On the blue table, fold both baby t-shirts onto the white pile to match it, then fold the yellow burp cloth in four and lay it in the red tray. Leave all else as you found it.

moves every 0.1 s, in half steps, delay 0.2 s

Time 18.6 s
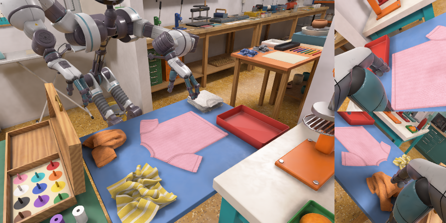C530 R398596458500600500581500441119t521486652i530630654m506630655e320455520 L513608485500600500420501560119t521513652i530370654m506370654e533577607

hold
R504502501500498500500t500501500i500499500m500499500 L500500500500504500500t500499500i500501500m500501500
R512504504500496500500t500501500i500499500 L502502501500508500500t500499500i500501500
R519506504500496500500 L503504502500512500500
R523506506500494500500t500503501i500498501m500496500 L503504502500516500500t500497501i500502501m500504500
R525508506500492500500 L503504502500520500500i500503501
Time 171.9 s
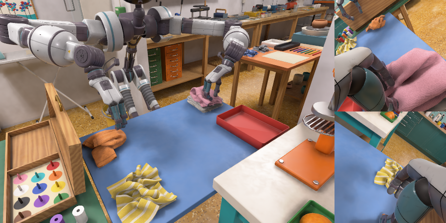C530 R446605419499600500556501417050t521523653i529593655m506594654e332528492 L556624507500600500583500556028t521466654i530418655m506418654e608563627

Li500497500m500498500
hold
Lt501503500i500496500m500498500
L498502499
hold
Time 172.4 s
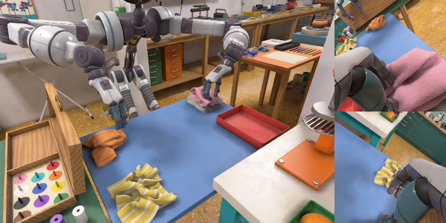C530 R446605419499600500556501417050t521523653i529593655m506594654e332528492 L556624507500600500583500556032t521467653i530414654m506416654e608563627

hold
Lt500503500i501498500m500497500
Lt500504500
Lt500504500
Lt500503500
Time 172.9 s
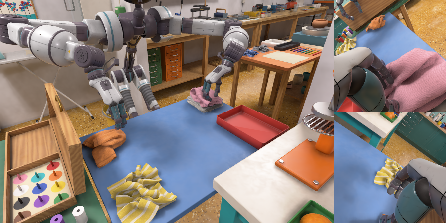C530 R446605419499600500556501417050t521523653i529593655m506594654e332528492 L556624507500600500583500556037t521470653i530411654m506413654e608563627

Lt500505500i500496500m500498500
Li499496500
L498500499t501506500i499495500m500496500
Lt500503500i499496500
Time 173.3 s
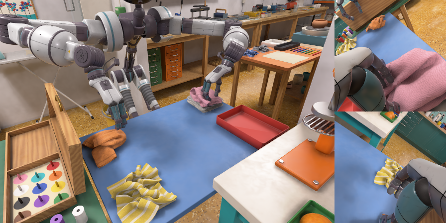C530 R446605419499600500556501417050t521523653i529593655m506594654e332528492 L556624507500600500583500556045t521475653i531409654m506410654e608563627

L498502499t500501500
Lt500499500m500499500
Lt500501500i500496500m500497500
hold
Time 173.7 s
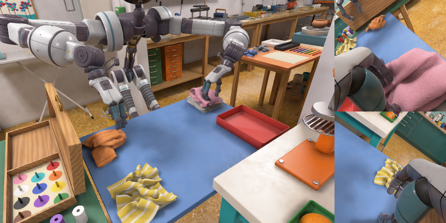C530 R446605419499600500556501417050t521523653i529593655m506594654e332528492 L556624507500600500583500556052t521479653i529405654m506407654e608563626

L498500499t500504500i500495500m500496500
Li500496500m500497500
hold
hold
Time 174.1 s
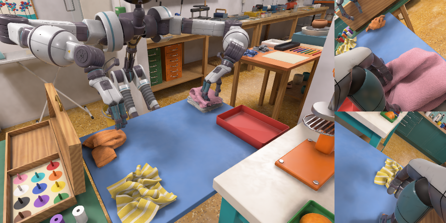C530 R446605419499600500556501417050t521523653i529593655m506594654e332528492 L556625507500600500583500556057t521480653i529401654m506403654e608563626

Lt500503500i501497501m500497500
hold
L498502499
Le499492494
Lt500503500i500498500m500498500
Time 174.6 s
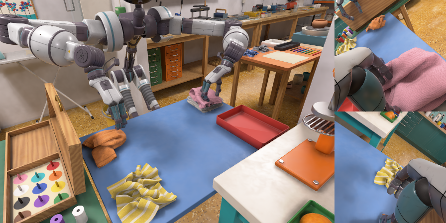C530 R446605419499600500556501417050t521523653i529593655m506594654e332528492 L555625507500600500583500556065t521483653i530397655m506400654e608563626

L500498500501500498500
Li500498499m500498500
L500500500t500502500
Lt500504500i499497499m500497500
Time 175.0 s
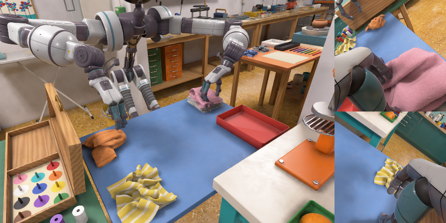C530 R446605419499600500556501417050t521523653i529593655m506594654e332528492 L555625506500600500583500556068t521485653i530396655m506398654e607562626

hold
L498500499
hold
Lt501503500i500497500m500497500
